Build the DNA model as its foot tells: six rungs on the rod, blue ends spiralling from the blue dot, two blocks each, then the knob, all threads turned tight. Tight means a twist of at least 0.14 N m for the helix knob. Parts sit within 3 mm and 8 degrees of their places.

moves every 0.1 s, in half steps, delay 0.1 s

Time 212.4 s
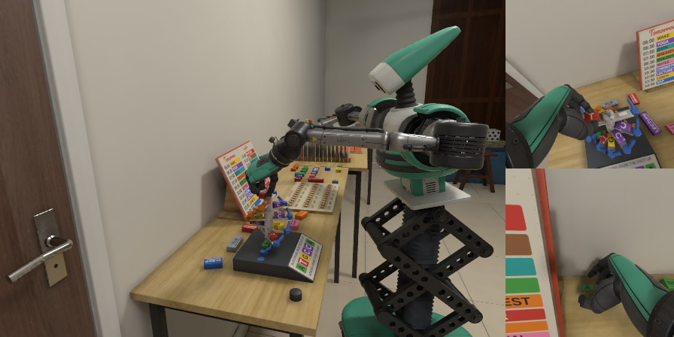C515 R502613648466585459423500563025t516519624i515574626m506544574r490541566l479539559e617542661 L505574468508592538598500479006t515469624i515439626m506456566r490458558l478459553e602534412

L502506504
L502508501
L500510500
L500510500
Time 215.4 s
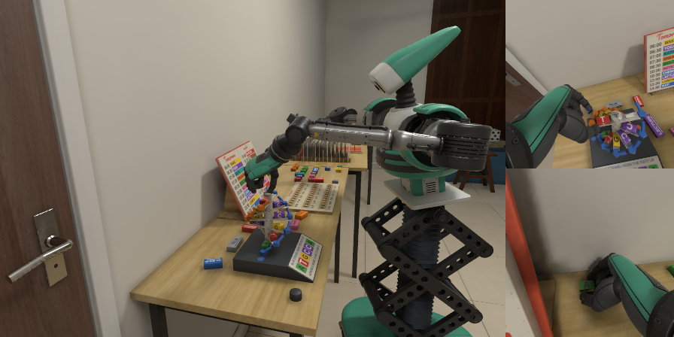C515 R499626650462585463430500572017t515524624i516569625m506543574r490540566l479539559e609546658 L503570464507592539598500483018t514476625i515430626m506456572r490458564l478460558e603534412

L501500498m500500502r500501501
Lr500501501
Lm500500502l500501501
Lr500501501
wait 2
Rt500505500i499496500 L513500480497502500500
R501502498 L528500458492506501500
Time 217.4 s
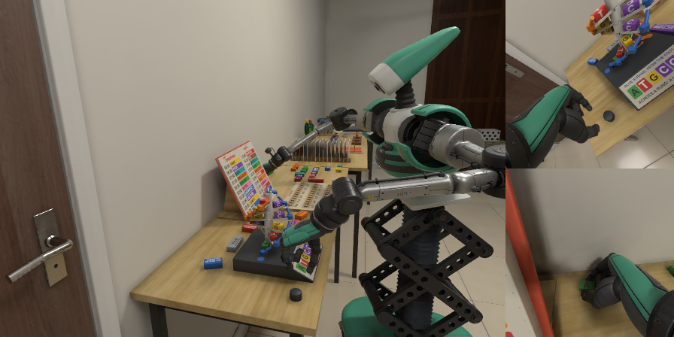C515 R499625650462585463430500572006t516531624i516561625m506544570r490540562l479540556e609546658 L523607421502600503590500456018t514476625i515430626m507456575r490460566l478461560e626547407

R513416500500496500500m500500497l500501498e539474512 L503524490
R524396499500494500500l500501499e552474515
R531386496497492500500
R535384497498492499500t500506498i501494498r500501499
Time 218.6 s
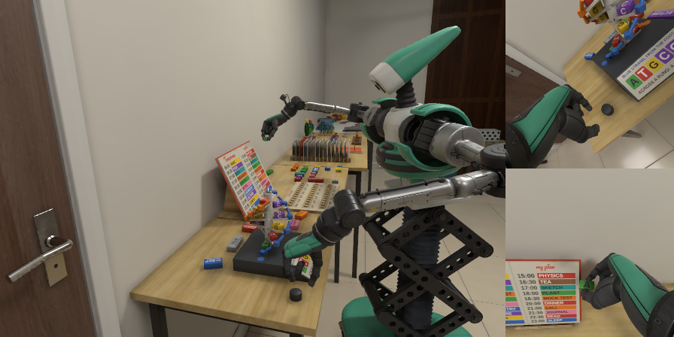C515 R515561635467585458421499561006t516532624i516560625m507545563r490543556l478541551e632541663 L523611419500600500589500455018t514476625i515430626m507456575r490460566l478461560e626546407

R497498378500492500500
R495504377498490499500e449466490 Le501500498
R494506378498490499500e441460484
R494506378500492500500t501509498i501491497e435460479
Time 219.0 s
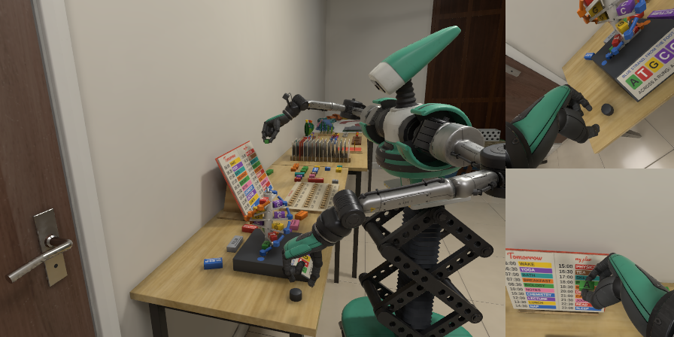C515 R515561608470585456417500556006t515532624i516560626m507545563r490543556l478541551e623535662 L523611419500600500589500455018t514476625i515430626m507456575r490460566l478461560e626546407

R495508377500492500500t501510498i501490497
R495504377500492500500t501511497i501489496
R495506379498492499500
R495508379498492499500e423462449
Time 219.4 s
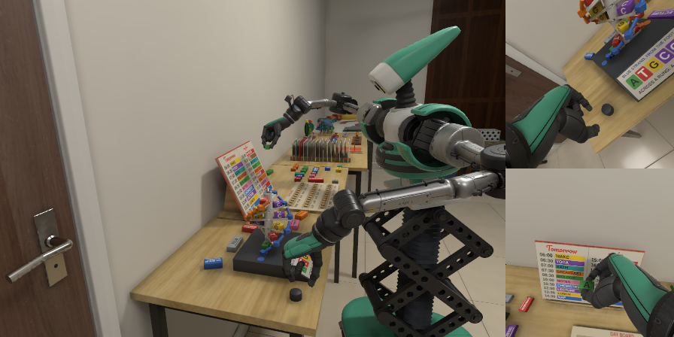C515 R514563581473585455414500551006t516531624i516560625m507545563r490543556l478541551e608527656 L523611419500600500589500455018t514476625i515430626m507456575r490460566l478461560e626547407

R495506379499492502500e423462439
R497506378499492502500t500510497i501491497
R497506378500492500500t500508498i501492498 L500500500
R495506377500492500500t500510497i501491497
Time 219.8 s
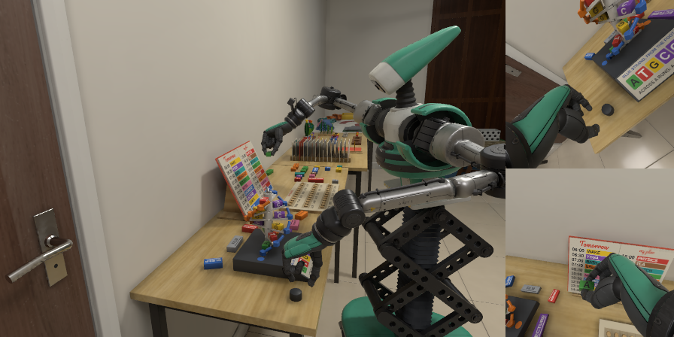C515 R514564554476585453411500546006t516532624i516560625m507545563r490543556l478541551e590519643 L523611419500600500589500455018t514476625i515430626m507456575r490460566l478461560e626547407

R495506377500492500500t501511497i502489497e435484411
R495506379499492502500e445486408
R495506379499492502500e452492406
R497506378498492499500e456498397
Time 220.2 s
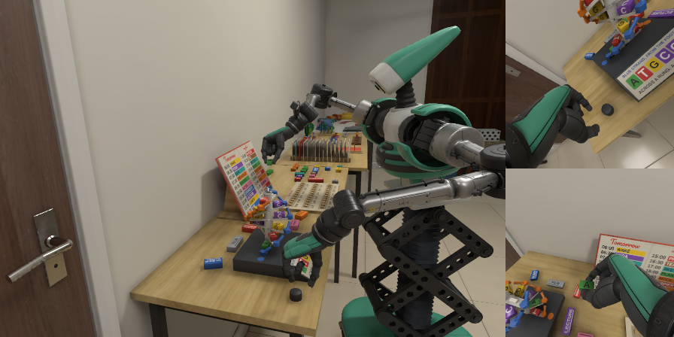C515 R513566527478585452409500540006t516532624i516560626m507545563r490543556l478541551e576516623 L523611419500600500589500455018t514476625i515430626m507456575r490460566l478461560e626547407

R497506378498492499500
R495508379499492502500
R495512387499492502500
R495516399499494502500
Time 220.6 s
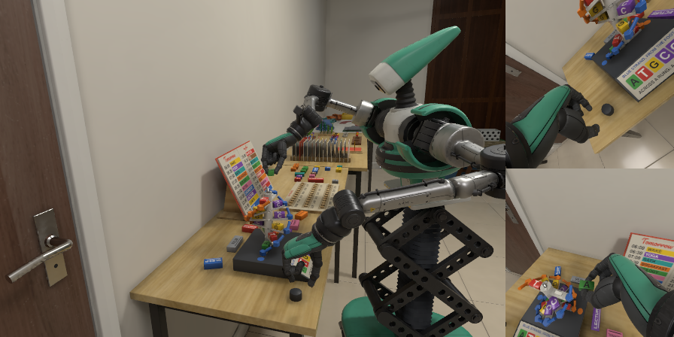C515 R512568500482585450406500535006t516532624i516560626m507545563r490543556l478541551e568517600 L523611419500600500589500455018t514476625i515430626m507456575r490460566l478461560e626547407

R497526429499496502500
R498530460
R497520485e495518483
Rt500507498i501493497e497512498
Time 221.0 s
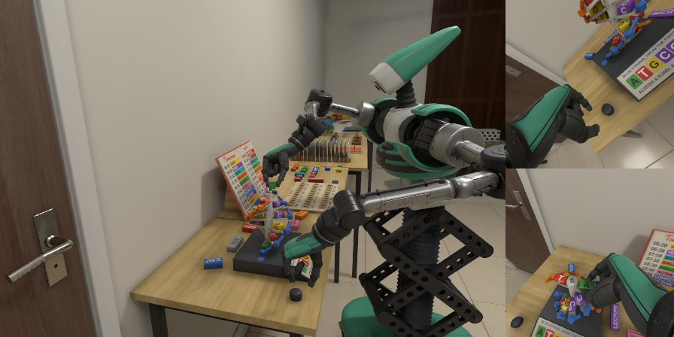C515 R512574486483585450405500532006t516532624i516560626m507545563r490543556l478541551e566521585 L523611419500600500589500455018t514476625i515430626m507456575r490460566l478461560e626547407

Rt499504499i500496498m500500501l501500501
R500498503m500500502r500499502
Rt500504499m500499503l501499502
Ri501495499r500499502
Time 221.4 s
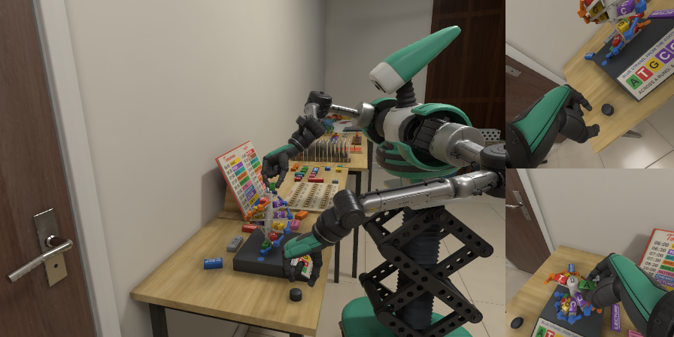C515 R512574486483585449405500532007t515531624i515561625m507545564r490542557l478541552e566522584 L523611419500600500589500455018t514476625i515430626m507456575r490460566l478461560e626546407

R499500502500506500500e498508496
R498502499500514500500e495520483
R498504496501520498500e496526476
R500506497501524498500e495534473
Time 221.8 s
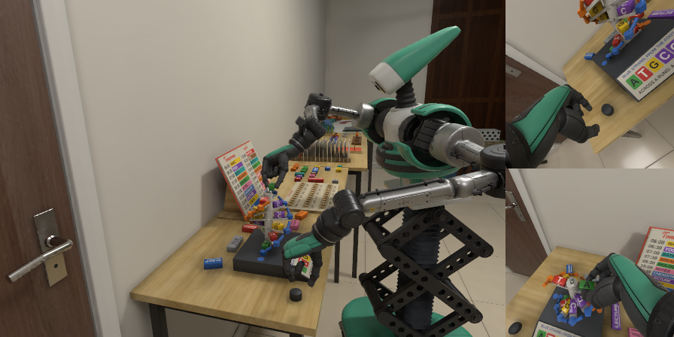C515 R511574486480585451408500539006t515531624i516561625m507544566r490542559l479540553e565524583 L523611419500600500589500455018t514476625i515430626m507456575r490460566l478461560e626547407

R498504499500520500500
R500508500t500505499m500500501l500500501e497522490
R500510500e496526499
R499510502e496522502
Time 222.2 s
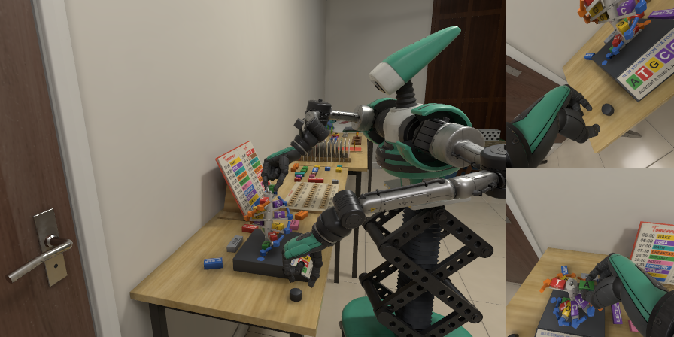C515 R511576486475585454413501549006t515531624i516561625m507544566r490542559l478540554e564530579 L523611419500600500589500455018t514476625i515430626m507456575r490460566l478461560e626547407

R499508502e497516500
R500510500
R503510500
R503510500e498514499
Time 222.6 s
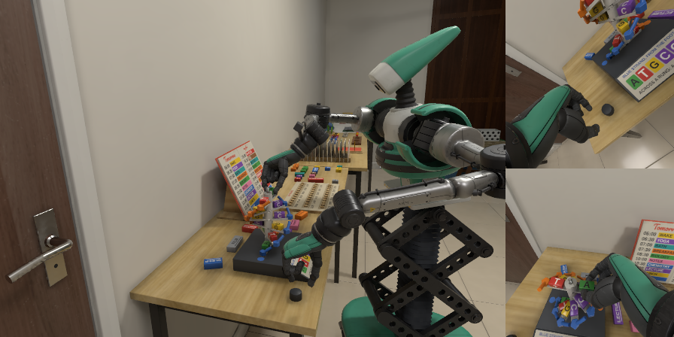C515 R511578486475585454413501549006t515531624i516561625m507544567r490542559l478540554e564534579 L523611419500600500589500455018t514476625i515430626m507456575r490460566l478461560e626547407

R500510500500498500500e498520503
R496510502500494500500e497520508
R496506502500494500500e499514512
Re499508504
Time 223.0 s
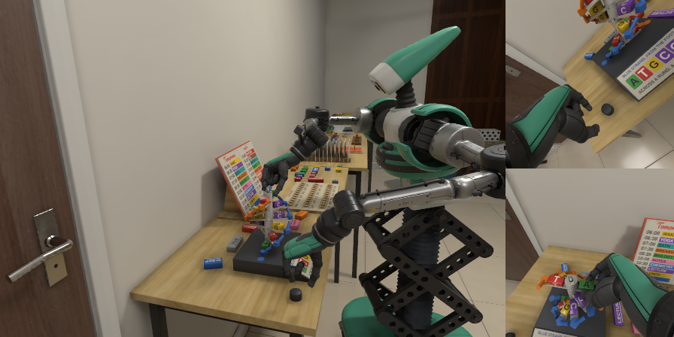C515 R511580486476585453411500546006t516531624i516561625m507544567r490542559l478540554e563537580 L523611419500600500589500455018t514476625i515430626m507456575r490460566l478461560e626547407

Rt500507498i500494498l500500499
Rt500508498i501493498m500501499r500500499l500501499
Rt500509498i501492498m500501498r500501498l500501498
Rt500504499i501496499m500500499r500500499l500500499 L498508509t500504500i500496500
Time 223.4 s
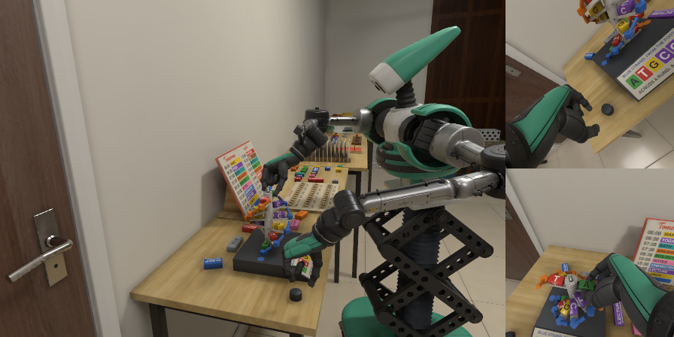C515 R511580486476585453411501546006t516531624i516560625m507544566r490542558l478541553e563538581 L523611419500600500589500455018t514476625i515430626m507456575r490460566l478461560e626547407

Rt500499500i500501500m500499501r500500501l500499501 L493522525t500508500i500492500
Rt500499500 L488538534499502502500
R500498500t500498500i500502500 L488550534
R500498500t500498500i500502500 L493550525
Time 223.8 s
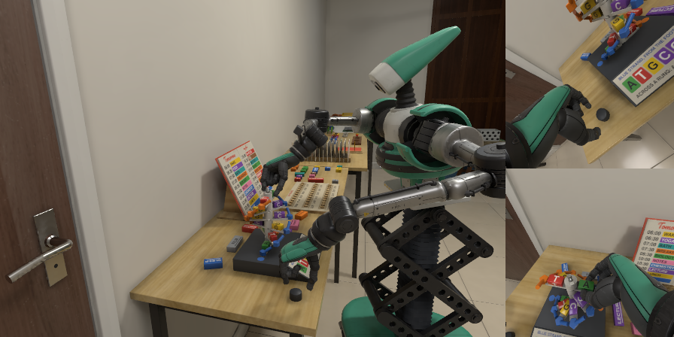C515 R511580486476585453411501546008t516530625i516562625m507544566r490542559l478540554e563538581 L522617424500600500589500454029t514483625i515423626m507456575r490460566l478461560e623546407

Rt500497500i500503500 L497540510t501501500
R504490508500498500500t499496500i499506500m500500502r500500502l501500502 L500526503
R510472520m500499504r500500503
R513460528i499504500m500498504r500501503 L500500500
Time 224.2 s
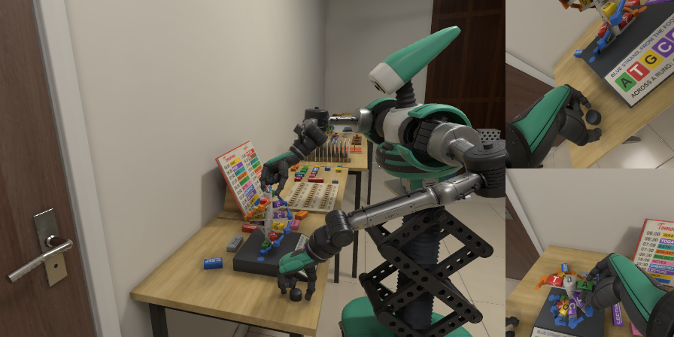C515 R511579487477585453411501545014t515526625i516566625m507543568r490542560l478540555e563538581 L521625426500600500589500454030t515484625i515422626m507456575r490460566l478461560e619545407

R515456530t500499500m500499503r500500502l500500502 L500498500
R513466523m499500502r500500502
Rm499501502l500500502
R502496501r500500502l500500502
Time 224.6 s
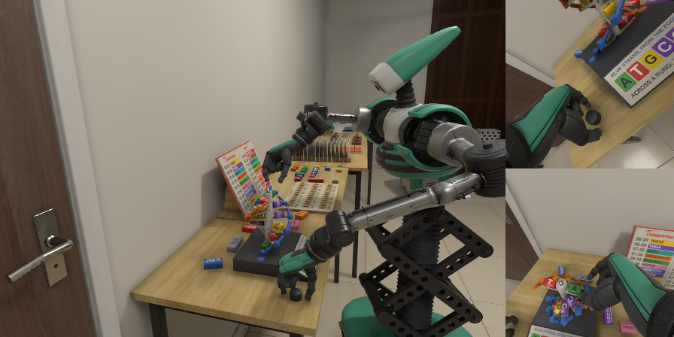C515 R514571493476585453411500545016t515525625i515569625m506542571r490542563l478540557e563534588 L521625426500600500589500454030t515484625i515422626m507456575r490460566l478461560e619545407

Rm500501502r500499501
Rr500499501
Rr500499501l501499501
Rm500501501
Rr500499501 L500498503
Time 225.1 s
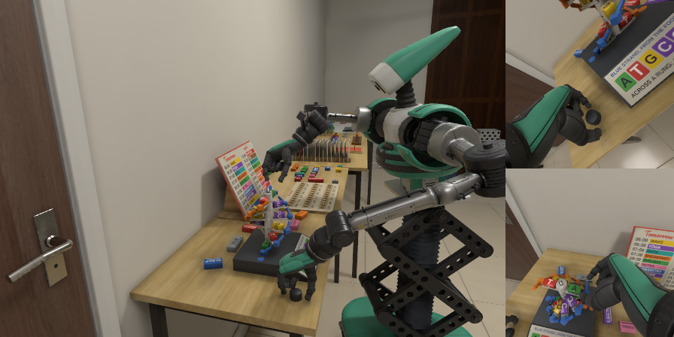C515 R514571492477585453411501545017t515525625i515570625m506543573r490541565l478539559e563534588 L521625426500600500589500454030t515484625i515422626m507456575r490460566l478461560e619545407

hold
hold
hold
R518502516501500498500 L500502497t500495500i501506500
R538508535504500498500 L498504496
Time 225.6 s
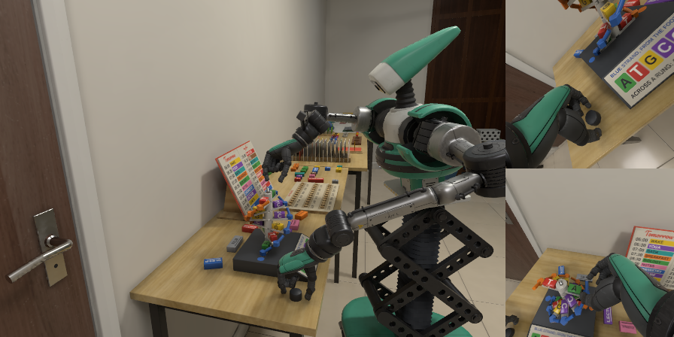C515 R514571492477585453411501545017t515525625i515570625m506544574r490540566l479539560e563534588 L521625426500600500589500454030t515484625i515422626m507456575r490460566l478461560e619545407

R557526550507500498500 Lt500495500i500507500
R567546557508500496500 Lt500495500i500507500
R564564555508500496500 Lt500496500i500507500
R554572548508500496500 Lt500496500i500508500
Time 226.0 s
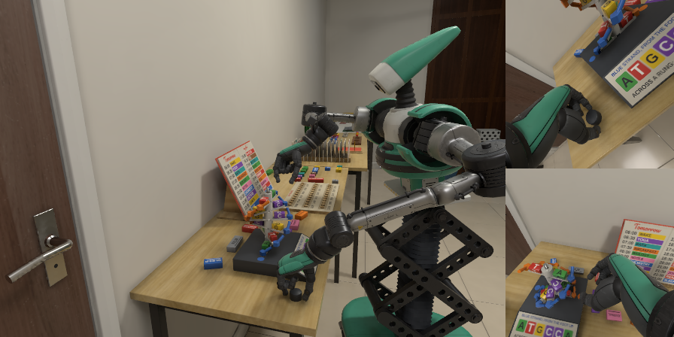C515 R525576502478587456411500545017t515525625i515570625m506544574r490540566l479539560e563534597 L520626426499600500589500454021t515478625i515429626m507456575r490460566l478461560e618545407

R541562535508500496500 Lt499495500i500508500
R527546524 L500496500t500499500i500504499
R514524511 L502474501t500494499i501508498m500500499r500500499l501499499
R506508502501500498500 L499444507500496500500t501489497i501511496m500500497r500500497l501499497
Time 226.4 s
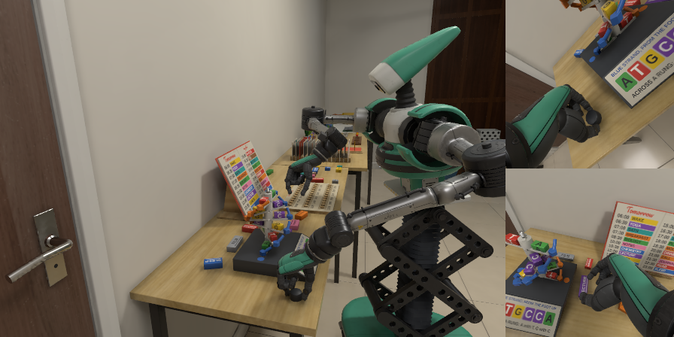C515 R534590511479589460411500545017t515525625i515570625m506544574r490540566l479539560e564539603 L521625426500600500589500454016t515477625i515434627m507456575r490460566l478461560e619545407

L495418519500484500500t502486496i502512496
L491402531500470500500m500500497r500500497l501500497
L489392543500460500500m500500497r500500497l501500498
L486388550500454500500t501489498m500500497l500500498
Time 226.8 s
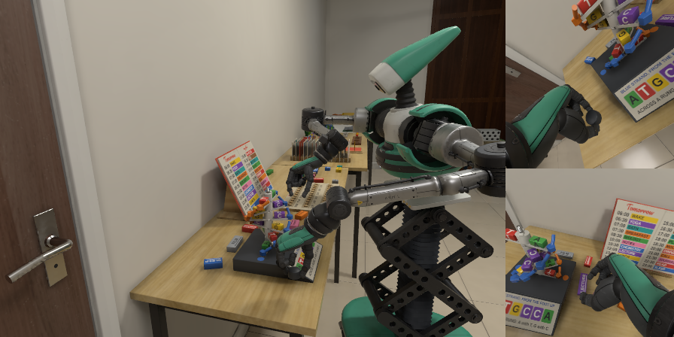C515 R535591511480590461411500545017t515525625i515570625m506544574r490540566l479539560e564539603 L520609430500600500594500465015t515475624i515435625m507456572r490460563l479460557e623546407

L486386553502452501500m500500497r500500497l500500498
L487386556502450501500
L485390562503450500500t501487497m500500497r500499497l500499498
L481396569503452500500
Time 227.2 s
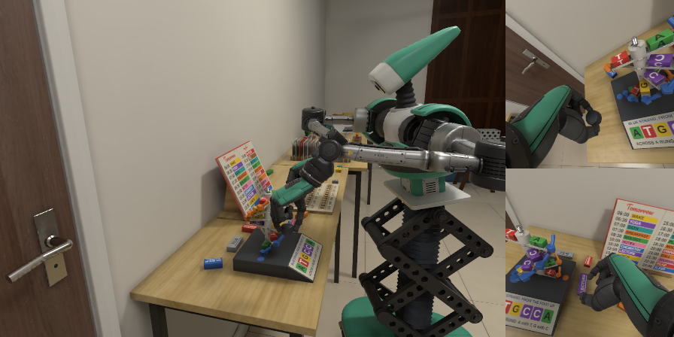C515 R535591511480590461411500545017t515525625i515570625m506544574r490540566l479539560e564539603 L517585441499600500600501499015t515476624i515436625m507456568r490460560l479460554e620543407

R499500502 L479412585501452498500m500500497r500499498l500499498
L476430598501452498500e399436545
L474460607500454500500t502488497m500500497r500499498l500499498e397438557
L476488605500460500500e405446566
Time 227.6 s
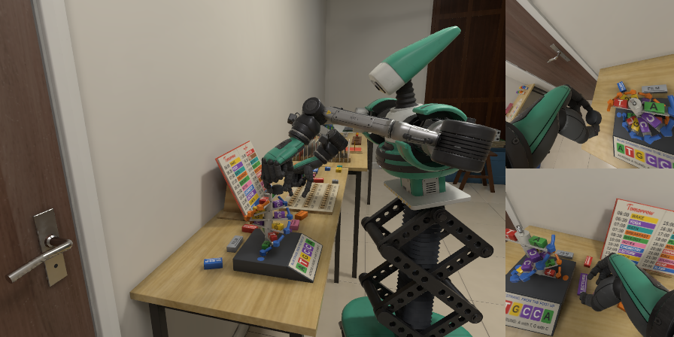C515 R535591511480590461411500545017t515525625i515570625m506544574r490540566l479539560e564539603 L512565459500600500594500535015t515476624i515436625m507456565r490459557l478459552e601532413

L481512582503472500500
L488518551503484500500m500499499r499498499
L494512523
L499504507
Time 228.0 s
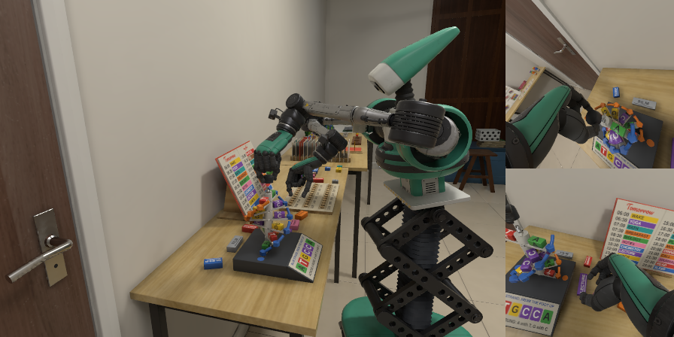C515 R534591511480590461411500545017t515525625i515570625m506544574r490540566l479539560e564539603 L508566476500600500583500555015t515476624i515436625m507455563r490458556l478458551e585524424

hold
L502500501500500500500
hold
hold
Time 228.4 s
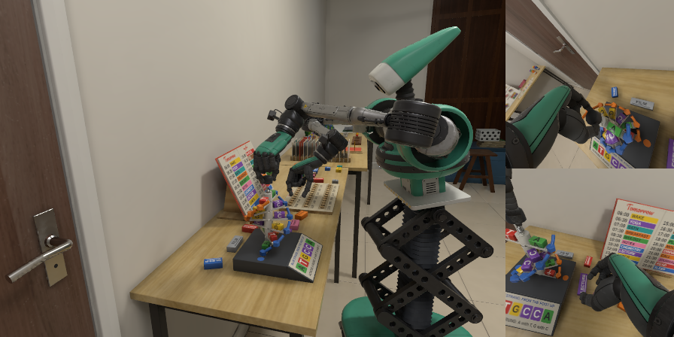C515 R535591511480590461411500545017t515525625i515570625m506544574r490540566l479539560e564539603 L508566477500600500583500556015t515476624i515436625m507455562r490457555l478458551e584524425

L501504498
L501508498498500499500
L501510498
L500508500498500499500
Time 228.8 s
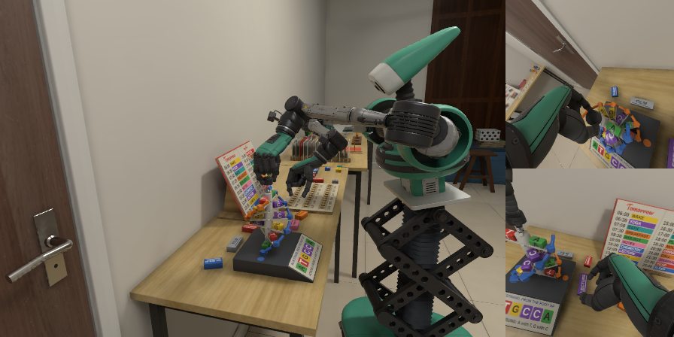C515 R535591511480590461411500545017t515525625i515570625m506544574r490540566l479539560e564539603 L508567477501600500583500556015t515476624i515436625m507455562r490457555l478458551e584524425

L500508497
L499506494
L501506496
L500506497
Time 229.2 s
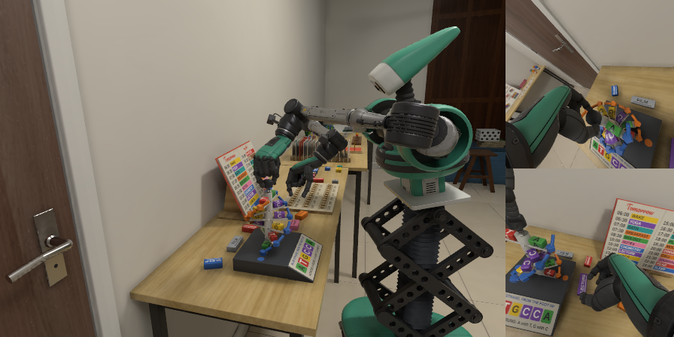C515 R535591511480590461411500545017t515525625i515570625m506544574r490540566l479539560e564539603 L508569476501600499583500556015t515476624i515436625m507455562r490457555l478458551e584525425

L500506497
L500506497
L500506500
L500508500
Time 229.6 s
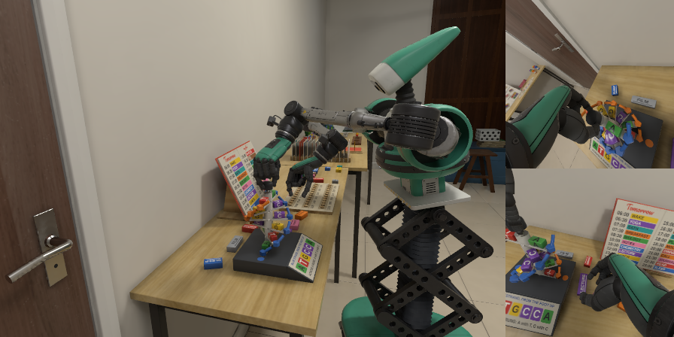C515 R535591511480590461411500545017t515525625i515570625m506544574r490540566l479539560e564539603 L508571476501600499583500556016t516476624i515436625m507455562r490457555l478458551e584526425

L500508500
L500506500
L500500500
hold
hold
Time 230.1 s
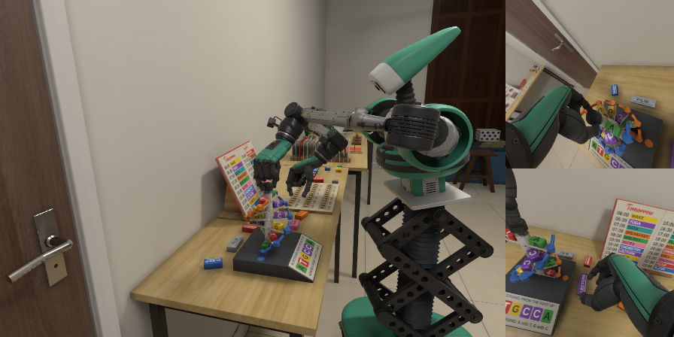C515 R535591511480590461411500545017t515525625i515570625m506544574r490540566l479539560e564539603 L508571476501600499583500556015t516476624i515436625m507455562r490457555l478458551e584526425

hold
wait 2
L500500497500526500500
L500500497500556500500
L500500497500576500500
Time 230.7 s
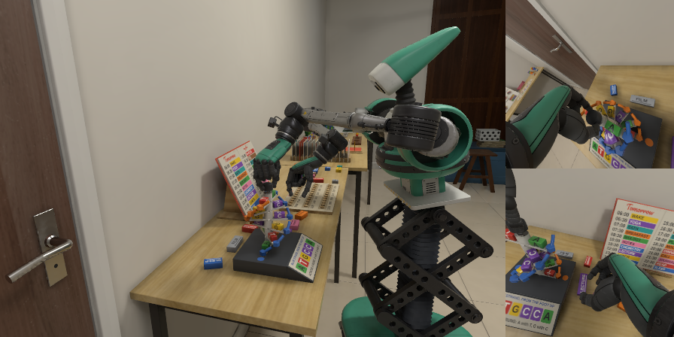C515 R535591511480590461411500545017t515525625i515570625m506544574r490540566l479539560e564539603 L508572476501600499587499549015t516476624i515436625m507455562r490457555l478458551e586527423

L501500498500586500500
L501500498500586500500
L501500498500576500500t498488497e526514480
L501500498500546500500
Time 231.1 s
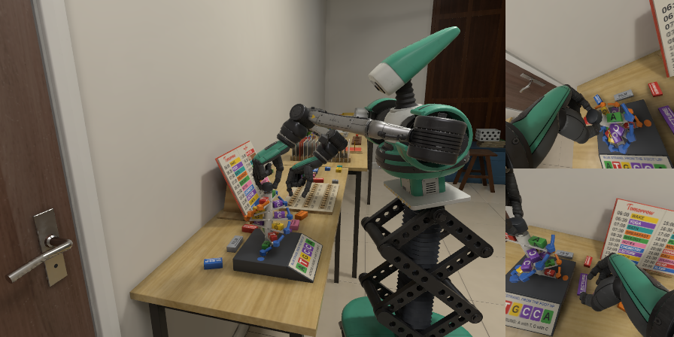C515 R535591511480590461411500545017t515525625i515570625m506544574r490540566l479539560e564539603 L508572476501600499600499491015t518475624i515435625m507455562r490457555l478458551e594532416

L501500498502518501500
hold
hold
L502500497t498492499i501510498
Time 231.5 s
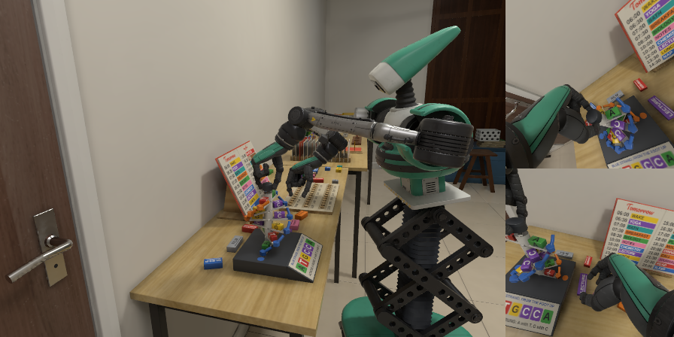C515 R535591511480590461411500545017t515525625i515570625m506544574r490540566l479539560e564539603 L508571476500600499596499470015t517474624i515435625m507455562r490457555l478458551e596533415

L507500495t499497500i500503500
L512500494t500501500i500499500
L515500494t500502500
L522500492t500504500i501501499
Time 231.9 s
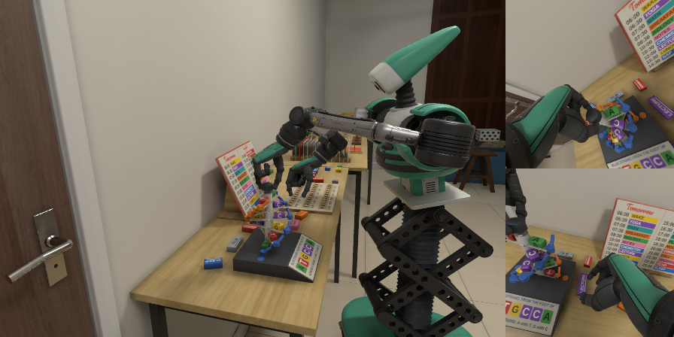C515 R534591511480590461411500545017t515525625i515570625m506544574r490540566l479539560e564539603 L509571476500600500595500470016t517473624i514430626m507455562r490457555l478458551e597533415

L529500492500496497500t500504500i501503499
L530502511500484497500t500506500i501502499m500501502r500501501l500501501
L531500529498472499500t499508500i501504498m500501506r500501502
L536500528500468500500t499506501i502508499r500501505l500501504
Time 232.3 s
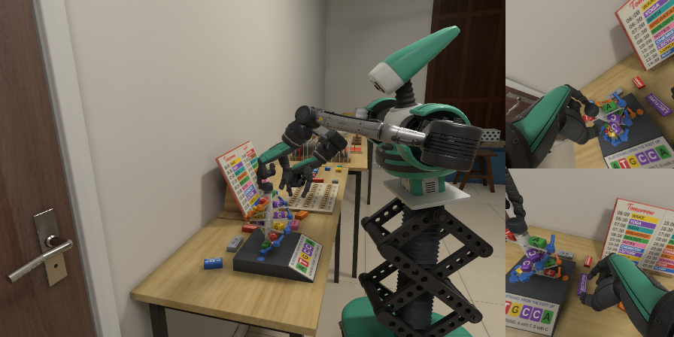C515 R534591511480590461411500545017t515525625i515570625m506544574r490540566l479539560e564539603 L512571476501600500597499475028t517478624i513416626m507455563r490457556l478459551e599534413

L539498515502466501500t499503500i503513499m499500506r500503505
L532498492500464500500t499501500i501517499m499500506r500502506l501501506e506492499
L518498471500462500500i499518499r500501505
L506500457500462500500i498512499m500501503l501501504
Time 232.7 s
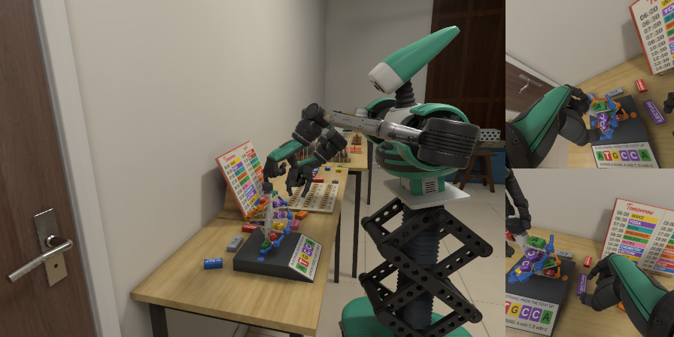C515 R534591512480590460411500545017t515525625i515570625m506544574r490540566l479539560e564539603 L519571481500600500600500499031t516484624i519419625m506456571r490460562l478460555e599533414

L496504456501462498500i498501500r500500502
L477502474501462498500i498496501m500500501
L462498496500464500500i498493501r500500501
L466498524499466502500i499493501e445476538
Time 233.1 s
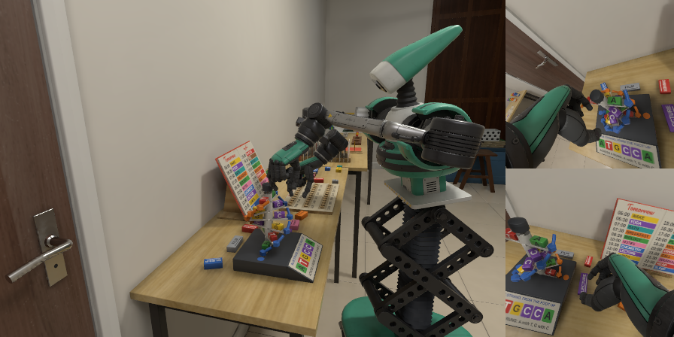C515 R535591511480590461411500545017t515525625i515570625m506544574r490540566l479539560e564539603 L518572472501600501596499527026t515484624i516430624m506457574r490460565l479461559e598532414

L475500544499466502500e439470546
L483500550500466500500e440470550
L488500551500466500500e441476556
L501500547500468500500
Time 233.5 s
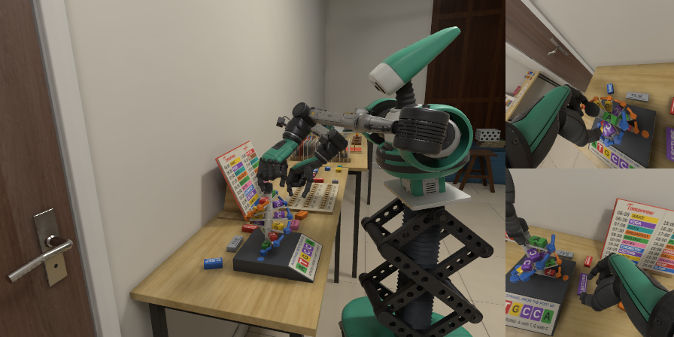C515 R535591511480590461411500545017t515525625i515570625m506544574r490540566l479539560e564539603 L512572479500600500586500551032t515484624i514417625m506456574r490460566l479461559e586527423

L518500539500468500500i501509500
L528498517500466500500i501511500
L533500493501466498500i499512499
L535500474501464498500i497510499
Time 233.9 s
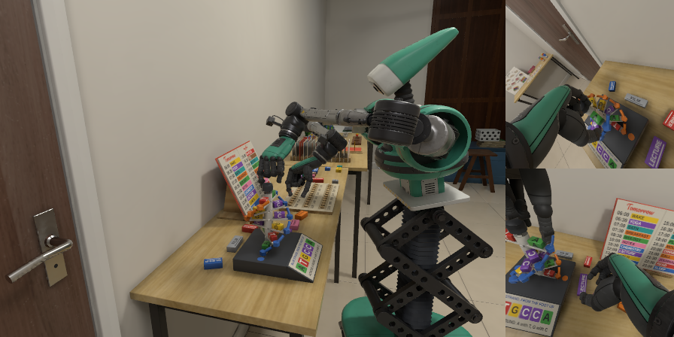C515 R534591512480590461411500545017t515525625i515570625m506544574r490540566l479539560e564540604 L513572487499600500571501571032t515484624i518418626m506456574r490460566l479461559e577524432

L530502465500462497500e504486501
L505506461500464497500i497495500e501478508
L478504467501466498500i498495500e495478516
L462504490501466498500i499494500e479478537
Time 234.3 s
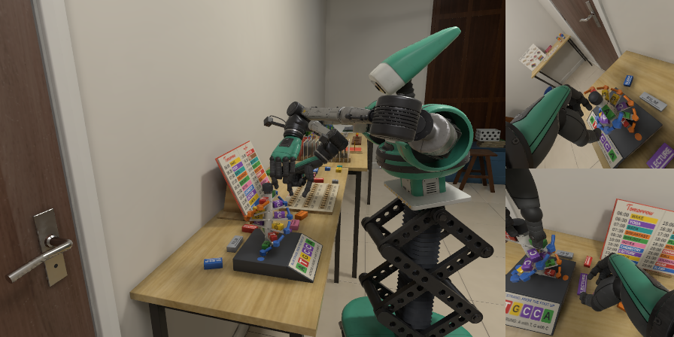C515 R535590511480590461411500545017t515525625i515570625m506544574r490540566l479539560e564539603 L518572480500600499550501587027t515484624i515428625m506456574r490460566l479461559e578521432

L453502514498466499500i500495501e467474558
L453500524498466499500e462476572
L459500526500466500500e464488568
L472502532500466500500i502506500e469494565
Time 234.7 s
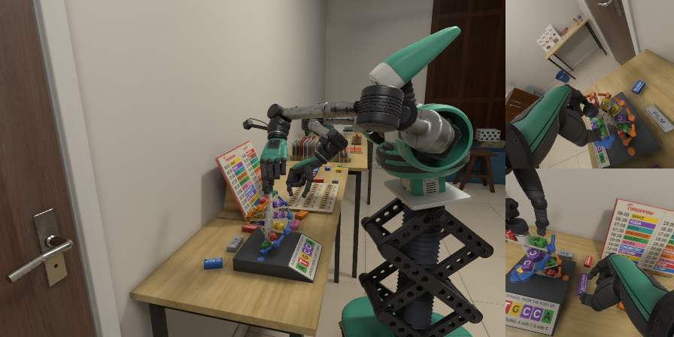C515 R535591511480590461411500545017t515525625i515570625m506544574r490540566l479539560e564539603 L508572481501600499525501597032t515484624i513417625m506456574r490460566l479461559e572516444

L489502537500468500500i502508500e477488561
L509502530500468500500i501510499e490482545
L529500518500466500500i500510499e499478530
L542500508498466499500i498507499e502484517
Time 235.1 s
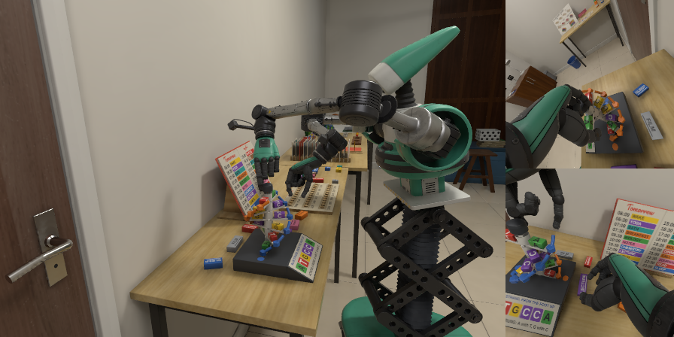C515 R534591511480590461411500545017t515525625i515570625m506544574r490540566l479539560e564539603 L504572487500600499500501600031t515484624i518420626m506456574r490460566l479461559e567513456

L547502496500464497500i495500500e506486505
L533502470501462498500i496492501e507492491
L512504456501462498500i497490501
L482502461500464500500i498493500
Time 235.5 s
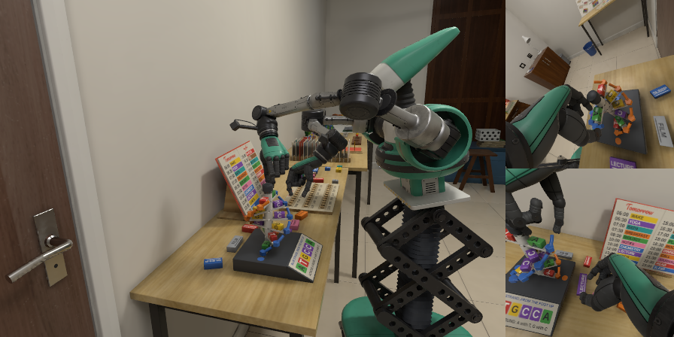C515 R535591512480590460411500545017t515525625i515570625m506544574r490540566l479539560e564539603 L511572486500600498474502596027t515484624i516429625m506456574r490460566l479461559e568510459

L465504473500468500500i500496500
L480502474500480500500
L503500470500494500500
L512498479i501502500
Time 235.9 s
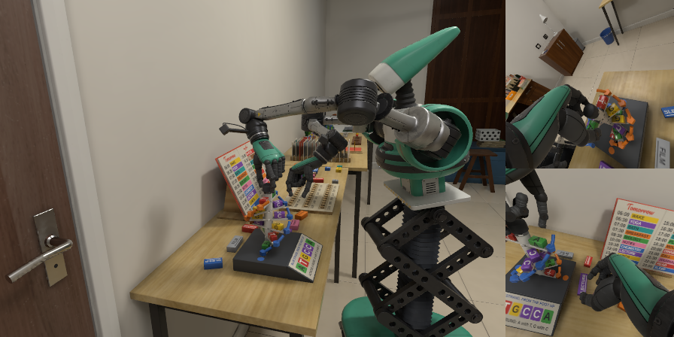C515 R534591511480590461411500545017t515525625i515570625m506544574r490540566l479539560e564539603 L507572479501600498453502588031t515484624i514421625m506456574r490460566l479461559e566514459

L506498492
hold
hold
hold
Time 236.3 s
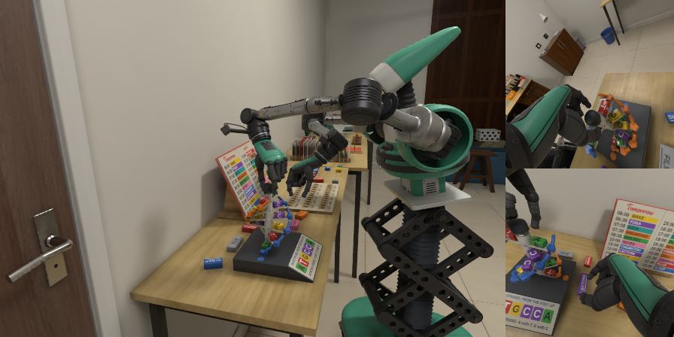C515 R535591511480590461411500545017t515525625i515570625m506544574r490540566l479539560e564539603 L508572476501600498453502588030t515484624i515422625m506456574r490460566l479461559e567513456

hold
L476496514
L452494529
L456498537
